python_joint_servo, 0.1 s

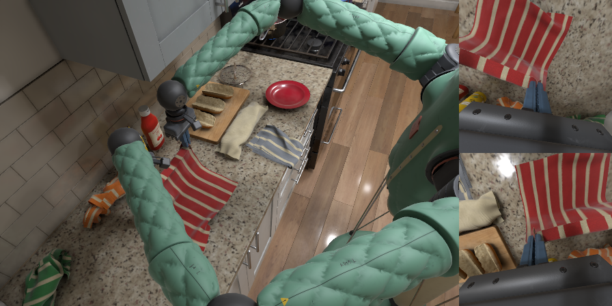R joints 108 12 -111 82 -71 76 73, 842 104 615, 0 -1 -100, 15 99 -1, 2. L joints 97 47 -96 90 95 -89 -136, 871 311 615, 0 0 -100, -3 100 0, 2. Torso joints 716. Base. Camera 411 681 1366, 27 -58 -76, -94 -33 -8
right.servo_j([1.877, 0.213, -1.931, 1.431, -1.233, 1.334, 1.273])
right.gripper.move(0.002)
left.servo_j([1.700, 0.825, -1.674, 1.562, 1.652, -1.556, -2.377])
left.gripper.move(0.002)
torso.move(0.716)
base.move(0.000, 0.000, 0.000)

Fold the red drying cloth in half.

right.servo_j([1.880, 0.221, -1.924, 1.469, -1.218, 1.339, 1.300])
right.gripper.move(0.001)
left.servo_j([1.704, 0.850, -1.677, 1.608, 1.659, -1.574, -2.357])
left.gripper.move(0.000)
torso.move(0.717)
